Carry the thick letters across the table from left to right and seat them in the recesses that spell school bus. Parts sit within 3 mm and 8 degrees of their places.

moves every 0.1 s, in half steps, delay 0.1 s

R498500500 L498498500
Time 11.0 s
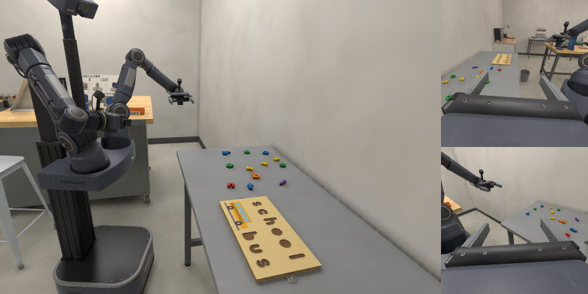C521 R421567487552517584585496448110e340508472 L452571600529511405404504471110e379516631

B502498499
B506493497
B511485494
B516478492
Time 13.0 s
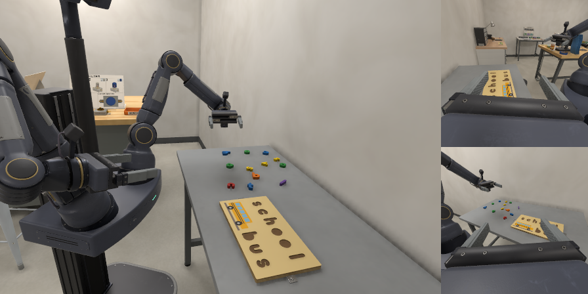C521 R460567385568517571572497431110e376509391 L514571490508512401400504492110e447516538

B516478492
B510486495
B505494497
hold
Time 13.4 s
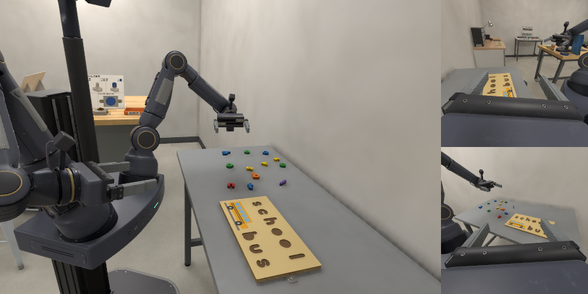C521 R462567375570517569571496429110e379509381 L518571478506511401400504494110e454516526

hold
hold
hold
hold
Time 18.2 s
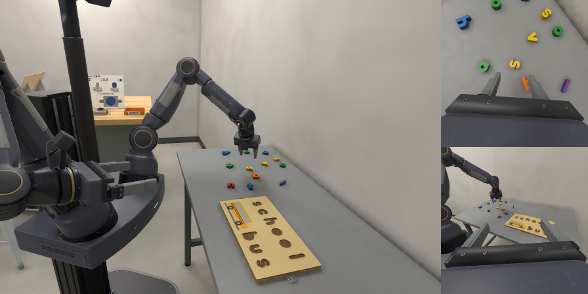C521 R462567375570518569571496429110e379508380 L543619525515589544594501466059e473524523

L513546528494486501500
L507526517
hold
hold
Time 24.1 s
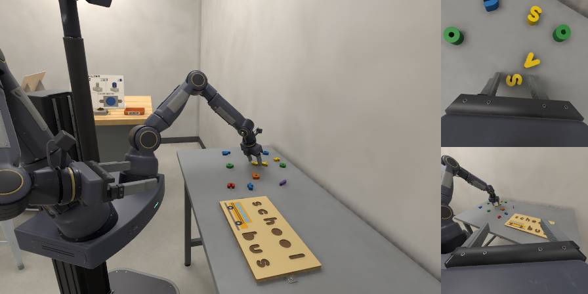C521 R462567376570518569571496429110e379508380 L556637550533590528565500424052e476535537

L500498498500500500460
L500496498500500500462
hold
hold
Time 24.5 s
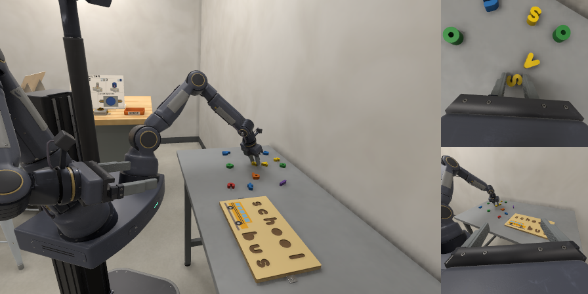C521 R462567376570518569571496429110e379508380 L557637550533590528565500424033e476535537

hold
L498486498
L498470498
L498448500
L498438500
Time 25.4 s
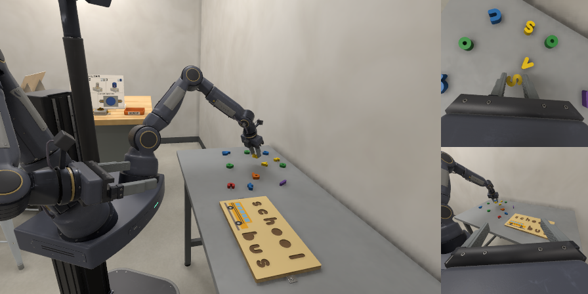C521 R462567376570518569571496429110e379508380 L556626550533590528565500424033e471531536

L497496486500510500500
L497494472500522500500
L495492460500530500500
L493492451500534500500
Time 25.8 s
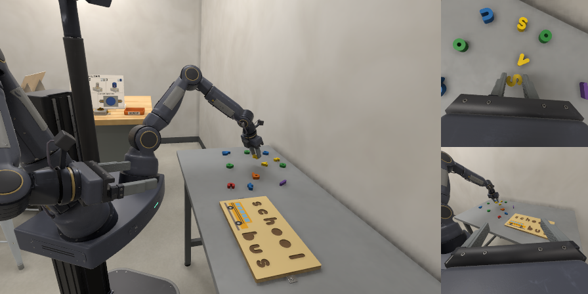C521 R462567376570518569571496429110e379508380 L556625545537590523554500416033e469529536

L494492446500538500500e483496507
L495492444500540500500e483498509
L492492447500538500500e485498509
L492494445500538500500
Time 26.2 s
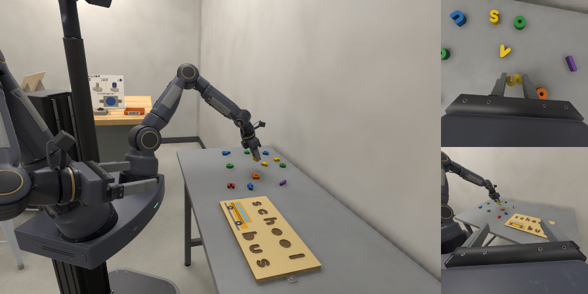C521 R462567376570518569571496429110e379509380 L555624534541590514531500405033e466529537

L494494446498538500500
L494494444498538500500
L492496445500538500500
L492498445500538498500
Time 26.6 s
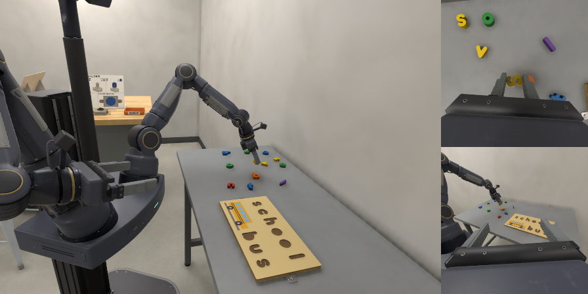C521 R462567376570518569571496429110e379509380 L554623523543590501503500400033e464529539

L492496445498538498500
L492498445498540500500
L492498447500540500500
L492498447500538500500
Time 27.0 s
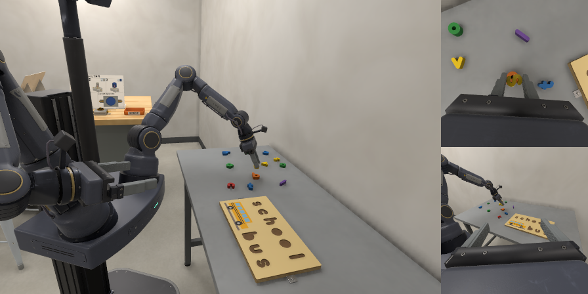C521 R462567376570518569571496429110e379509380 L553623511542590488473500404033e464531542

L490500445500538500500
L490500445500538500500
L490500447500536500500
L490500447500538500500
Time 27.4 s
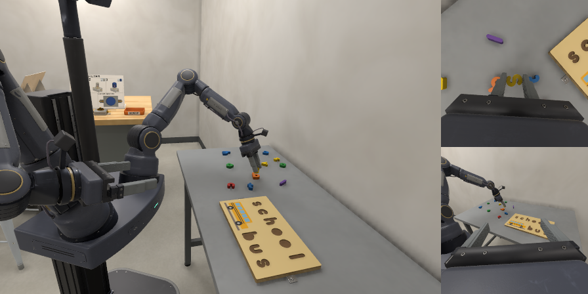C521 R462567376570518569571496429110e379509380 L551623497537590476444500417033e467536545

L488502447498538500500
L488502447498538500500
L488502447500538500500
L488504445500540500500
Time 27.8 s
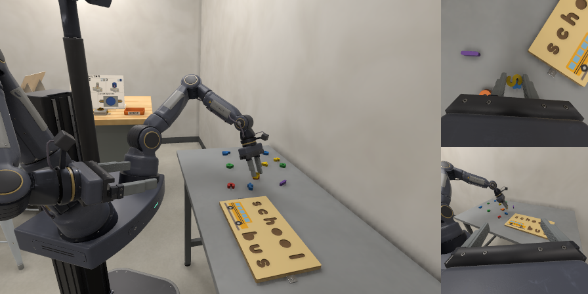C521 R462567376570518569571496429110e379509380 L549623487529590467425500434033e470541547

L490506447500538500500
L488504449500536500500
L488504447500538500500
L488506449500538500500
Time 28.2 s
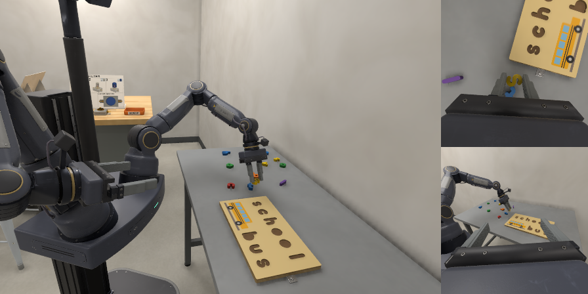C521 R462567376570518569571496429110e379509380 L547625474517590460408500461033e479549546

L488506449500538500500
L487506454500536500500
L489504461500528500500
L492502471500520498500
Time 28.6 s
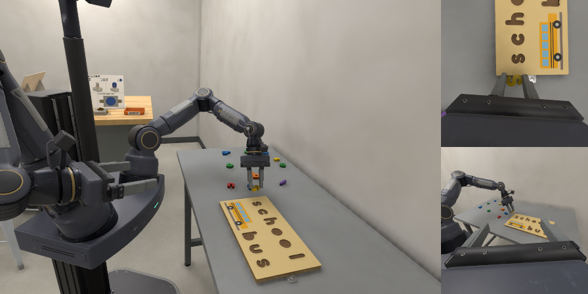C521 R462567375570518569571496429110e379509380 L545626465507590457401500484033e485555544

L495500485500512498500
L497500496
hold
hold
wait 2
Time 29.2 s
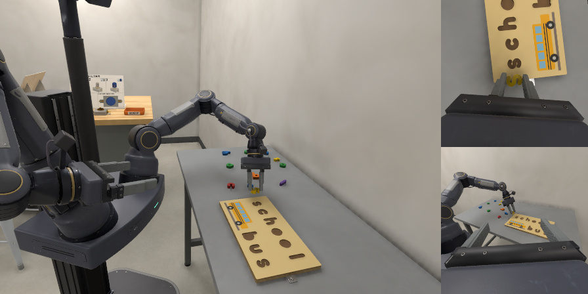C521 R462567376570518569571496429110e379509380 L544627463504590457400500491033e488557542

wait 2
L499500486
L503504471
L503508461
L503512461
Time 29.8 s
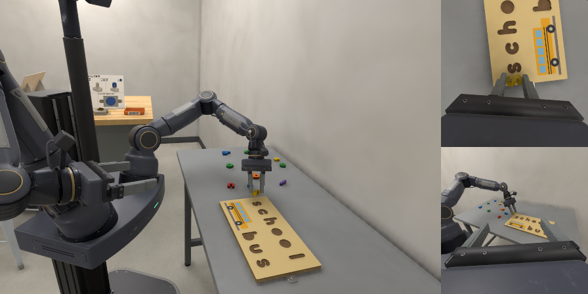C521 R462567376570518569571496429110e379509380 L545628458504590457400500491033e490557540

L501516471
L501518482
L499516492
L500514498
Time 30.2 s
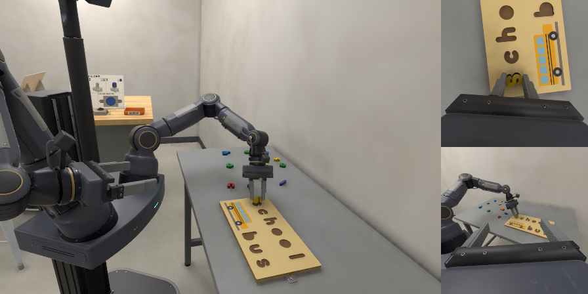C521 R462567375570518569571496429110e379509380 L545631453504590457400500491033e494559536

L498510498
L499506496
L498506498500502500500
L498506500
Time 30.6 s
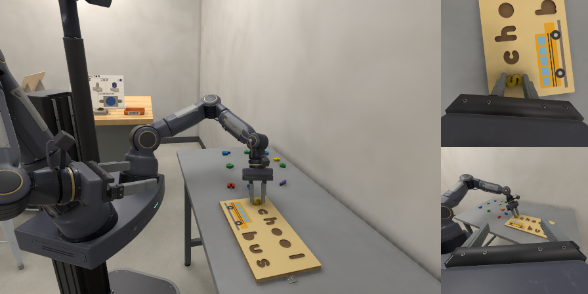C521 R462567375570518569571496429110e379509380 L545634452504590457400500492033e494561536

L498504502
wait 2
L498500500500500500514
L498500500500500500509
hold
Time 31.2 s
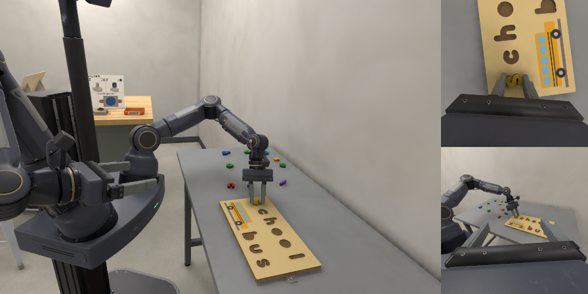C521 R462567375570518569571496429110e379509380 L545634452503590456400500492033e495562536

hold
hold
hold
L498484502500498500500
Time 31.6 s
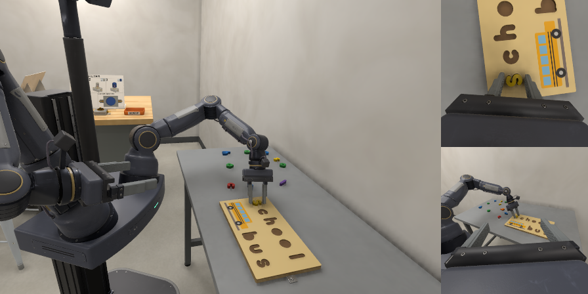C521 R462567375570518569571496429110e379509380 L545635452503590456400500492042e495562536

L497458505
L486442521500492500516
L469438549500480500500
L461450573500472500500
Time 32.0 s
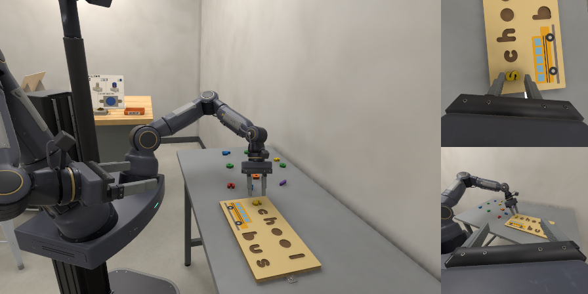C521 R462567375570518569571496429110e379509380 L542624458507590457401500484042e487553540

L466470590500470500500
L466490598500470500500
L457504594500472500500
L443512586500470500500
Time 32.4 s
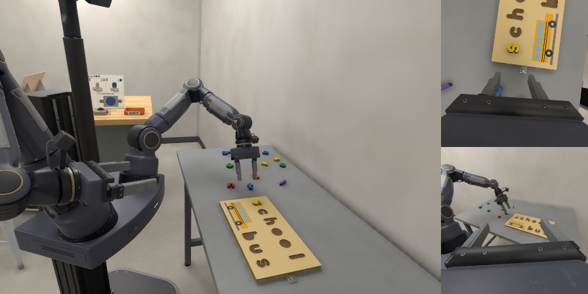C521 R462567376570518569571496429110e379509380 L534621478517590459407500462058e468543550

L434516570500472500500
L433516555500476502500
L443514541500480502500
L460510526500486500500
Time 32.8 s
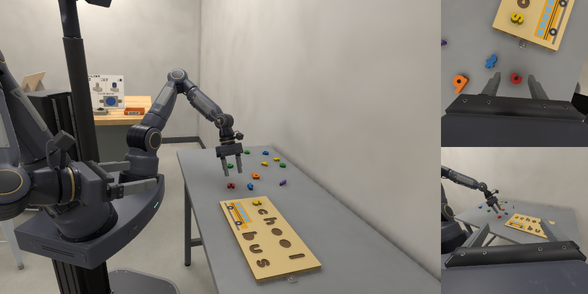C521 R462567376570518569571496429110e379509380 L520624491524590463416500445058e451534552

L483502509
L496500503
hold
hold
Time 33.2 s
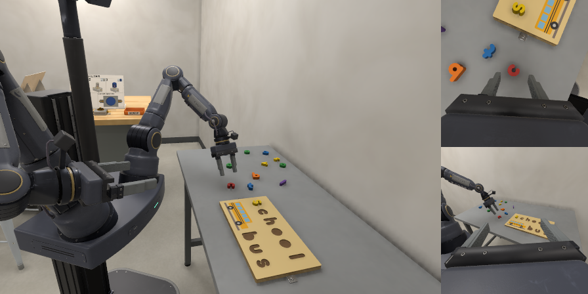C521 R462567376570518569571496429110e379509380 L518625492525590464418500443058e448533551

L505514493
L510530488
L513538485
L513540483
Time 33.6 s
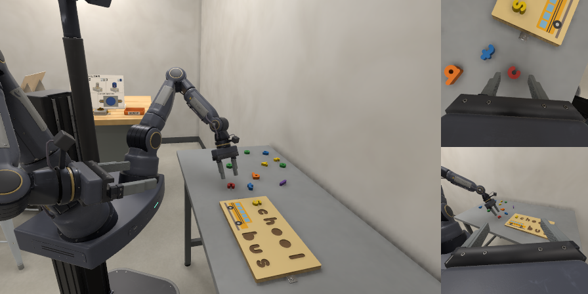C521 R462567376570518569571496429110e379509380 L520629490525590464417500444058e452534552

L510532486
L506524491500498500460
L503512495500498500460
L500504498500500500460
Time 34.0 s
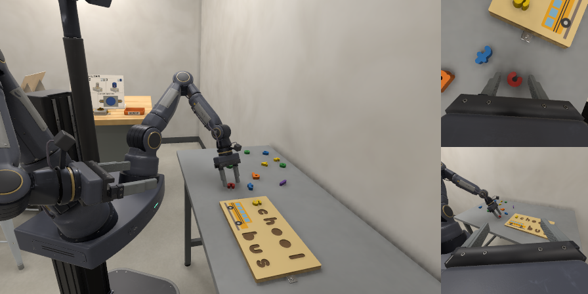C521 R462567376570518569571496429110e379509380 L522636488525590464418500443058e460538552

hold
hold
L498500500500500500460
L500500500500500500467
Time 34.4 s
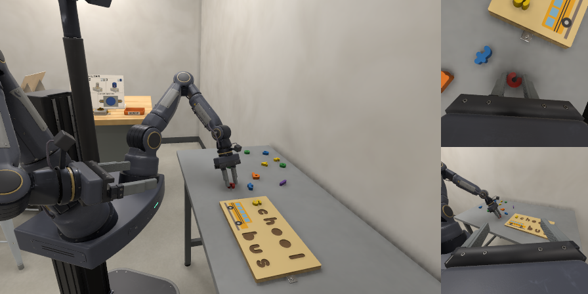C521 R462567376570518569571496429110e379509380 L522636488525590464418500443033e460539551

hold
L498496498
L498486498
L498470500
L500450500
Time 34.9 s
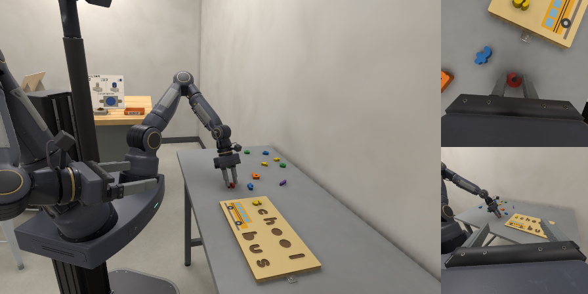C521 R462567376570518569571496429110e379509380 L522635487525590464418500443032e460538551

L498440500
L498458498
hold
hold
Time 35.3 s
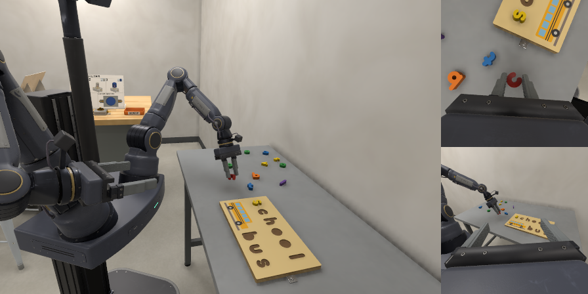C521 R462567376570517569571496429110e379509380 L522625487525590464418500443032e454534550

hold
L521494482500494500500
L542488462500490500500
L556484439502486500500
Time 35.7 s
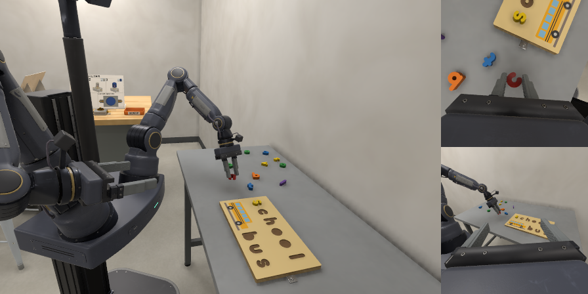C521 R462567376570518569571496429110e379509380 L525625485525590464419499441032e459534548

L559484424502482498500
L546488408500480498500
L528496401500480498500
L518506401500480498500
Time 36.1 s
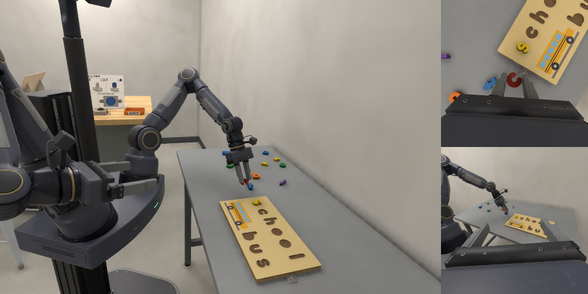C521 R462567376570518569571496429110e379509380 L536622470529590468426500432032e471533539

L517512405500480500500
L516516424500484500500
L516514444500488498500
L509508472
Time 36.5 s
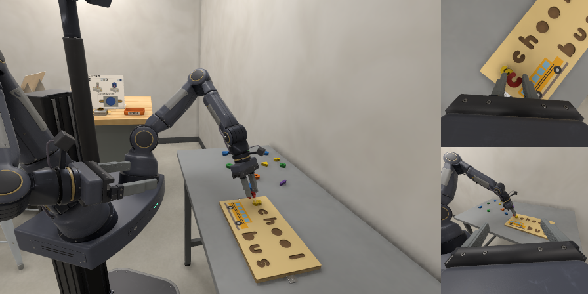C521 R462567375570518569571496429110e379509380 L540625450533590473436500423032e483533523

L500500492
L498498500
hold
hold
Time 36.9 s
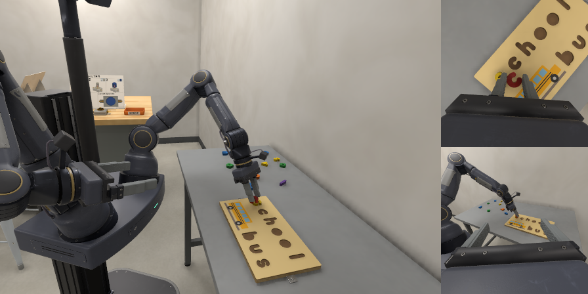C521 R462567375570518569571496429110e379509380 L541626446535590473439500421032e486533520

L511500492
L523504481
L530510476
L530516478
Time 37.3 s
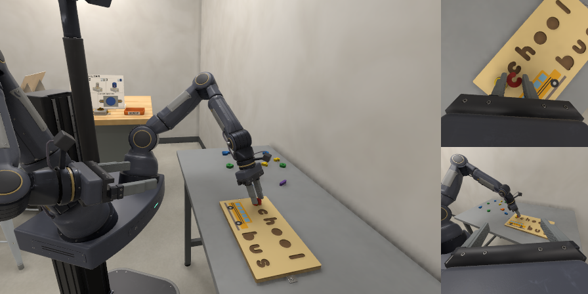C521 R462567375570518569571496429110e379509380 L545627443535590473438500421032e488535518

L521518484500498500500
L510518490
L505516495
L502514500
